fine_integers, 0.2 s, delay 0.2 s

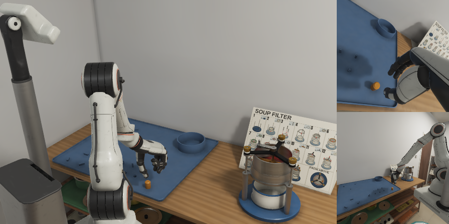R 461 267 99, 1 -1 -100, 100 -7 1, 39, tips 22 36 177, 33 97 178, 9 97 178, -14 57 93, -30 55 85. Base. Camera -442 -795 1036, 63 65 -42, 71 -71 -4
46143,26745,9918,22821,21312,-16,3913,2162,3630,17706,3322,9664,17839,871,9681,17774,-1379,5713,9331,-3049,5536,8470,0,0,0

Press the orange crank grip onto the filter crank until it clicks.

45352,28105,9148,22859,21421,15,3947,2170,3613,17712,3320,9684,17843,868,9769,17831,-1381,5716,9338,-3024,5538,8482,2,-14,1
